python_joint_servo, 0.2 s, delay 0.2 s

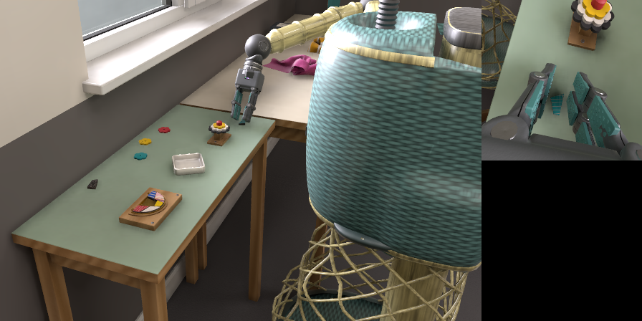R joints 139 83 33 137 110 54 -43, 480 -259 40, 4 55 -83, 100 -7 0, 29. Torso joints 523. Camera -25 1136 680, 30 -82 -48, -94 -35 2
arm.servo_j([2.431, 1.440, 0.569, 2.394, 1.926, 0.936, -0.755])
arm.gripper.move(0.029)
torso.move(0.523)

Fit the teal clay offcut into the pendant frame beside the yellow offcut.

arm.servo_j([2.423, 1.436, 0.561, 2.394, 1.909, 0.927, -0.752])
